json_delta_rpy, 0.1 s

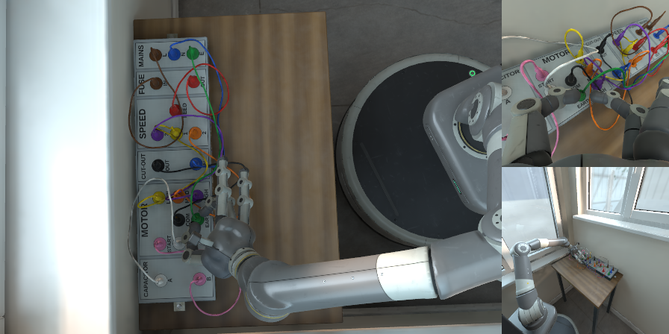R 705 -84 83, 27 -65 -71, -84 -52 16, 14, tips 0 -20 158, 30 124 157, 0 18 160, -30 125 157. Base. Camera 614 12 1373, -4 -11 -99, -90 43 -1

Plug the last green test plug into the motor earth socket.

{"arm": {"position": {"x": -3.7, "y": 6.5, "z": 14.5}, "grip": 0.09}}
